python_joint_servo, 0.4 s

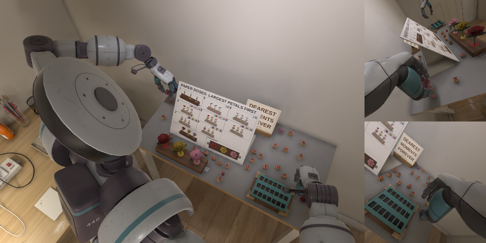R joints 56 76 -52 117 66 -47 13, 607 -355 134, 0 0 -100, 88 48 0, 38, tips 22 29 153, 34 87 154, 9 88 154. L joints 104 88 -107 111 116 -44 -58, 525 434 133, 2 -2 -100, -45 89 -2, 31, tips 22 -31 153, 34 -83 155, 9 -83 155. Torso joints 509. Base. Camera 53 -397 1200, 31 48 -82, 77 -63 -8
right.servo_j([0.983, 1.334, -0.909, 2.048, 1.150, -0.812, 0.227])
right.gripper.move(0.038)
right.move_thumb(0.022, 0.029, 0.153)
right.move_index(0.034, 0.087, 0.154)
right.move_middle(0.009, 0.088, 0.154)
left.servo_j([1.823, 1.541, -1.861, 1.940, 2.019, -0.764, -1.015])
left.gripper.move(0.031)
left.move_thumb(0.022, -0.031, 0.153)
left.move_index(0.034, -0.083, 0.155)
left.move_middle(0.009, -0.083, 0.155)
torso.move(0.509)
base.move(0.000, 0.000, 0.000)

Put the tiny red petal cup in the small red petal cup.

right.servo_j([0.949, 1.317, -0.927, 1.915, 1.298, -0.705, -0.043])
right.gripper.move(0.027)
right.move_thumb(0.022, 0.034, 0.153)
right.move_index(0.034, 0.081, 0.154)
right.move_middle(0.009, 0.082, 0.154)
left.servo_j([1.820, 1.593, -1.836, 2.025, 2.020, -0.816, -1.050])
left.gripper.move(0.030)
left.move_thumb(0.022, -0.032, 0.153)
left.move_middle(0.009, -0.083, 0.154)
